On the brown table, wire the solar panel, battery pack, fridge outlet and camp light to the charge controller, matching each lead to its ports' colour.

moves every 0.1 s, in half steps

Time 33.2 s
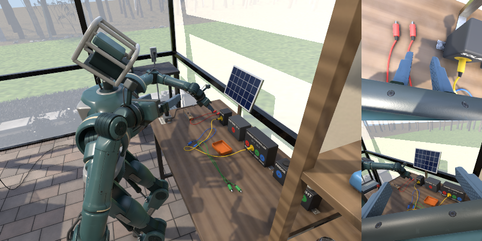C531 R480571404551508585585482450110e433630322 L539673565554581522542497409031e442618584

L537520552506494501500
L526516535
L513506519502498500500
hold
L500500500
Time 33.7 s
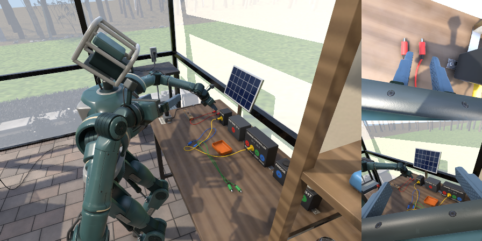C531 R480571404551508585585482450110e433630322 L545676574552581526545500410031e446619583

hold
L502502500
L509508504500504500500
L519516508500506500500
L526524511500510500500
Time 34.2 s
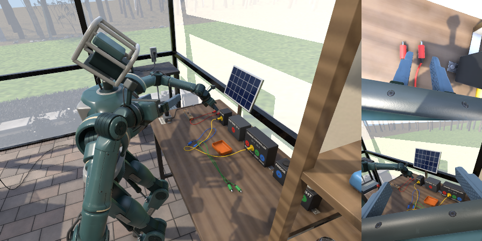C531 R480571404551508585585482450110e433630322 L547679575553581524542500409031e447620582

L532530512500512500500
L524532511
L513532505500504500500
L506528501
L502524500500500500469
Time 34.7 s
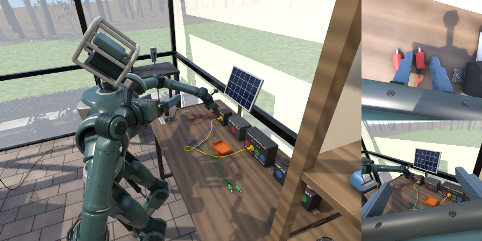C531 R480571404551508585585482450110e433630322 L552687577554581522537500407030e451624580

L500514500
L500506500
L500502500
hold
hold
L496486497
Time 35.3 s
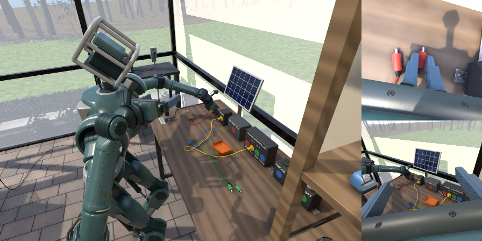C531 R480571404551508585585482450110e433630322 L552688577554581522537500407013e451625580

L491468492
L479444480496500497500
L464434463494500497500
L454438441494502497500
L451448424494502497500
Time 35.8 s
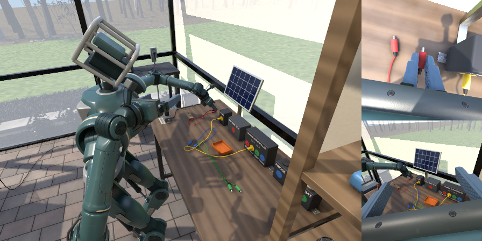C531 R480571404551508585585482450110e433630322 L544673567556580519536496407013e445619583

L453460412492500499500
L457470404492500499500
L470480397493502497500
L488486392493502497500e539514485
L508492392494500499500
